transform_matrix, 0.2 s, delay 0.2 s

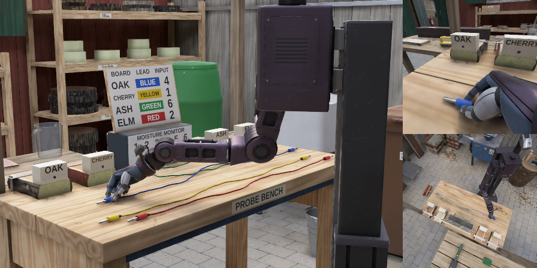R 543 -151 12, 31 56 -76, 85 -52 -4, 1, tips 13 30 104, 14 50 105, 5 37 60, -9 34 53, -18 33 49. Base. Camera -19 1269 478, 21 -96 -19, -98 -21 0
matrix: 0.422 0.851 0.313 0.543 0.638 -0.524 0.564 -0.151 0.644 -0.038 -0.764 0.012; gripper: 0.001; thumb: 0.013 0.030 0.104; index: 0.014 0.050 0.105; middle: 0.005 0.037 0.060; ring: -0.009 0.034 0.053; little: -0.018 0.033 0.049
base: 0.000 0.000 0.000

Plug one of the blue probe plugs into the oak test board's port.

matrix: 0.482 0.805 0.347 0.547 0.548 -0.585 0.597 -0.148 0.684 -0.098 -0.723 0.035; gripper: 0.000; thumb: 0.014 0.041 0.100; index: 0.015 0.039 0.101; middle: 0.005 0.037 0.057; ring: -0.009 0.034 0.051; little: -0.017 0.033 0.046
